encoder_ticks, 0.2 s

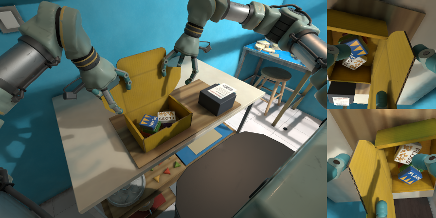R joints 101 38 -83 97 -109 102 74, 530 -125 197, 12 29 -95, -73 67 11, 89, tips 0 -53 146, 45 27 146, -46 27 146. L joints 96 37 -74 98 -117 109 73, 528 124 197, 13 -29 -95, 72 68 -11, 90, tips 0 53 147, 46 -26 147, -46 -26 147. Torso joints 288. Base. Camera 110 213 503, 62 -40 -67, -56 -83 -3
3200,2478,1107,3156,807,3205,2885,89,0,-53,146,45,27,146,-46,27,146,3140,2470,1202,3167,722,3287,2876,90,0,53,147,46,-26,147,-46,-26,147,288,0,0,2048

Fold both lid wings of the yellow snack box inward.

3194,2469,1122,3186,782,3207,3040,89,0,-53,146,46,27,146,-45,27,147,3136,2457,1215,3195,691,3301,3029,90,0,53,147,46,-26,147,-45,-26,147,288,0,0,2048
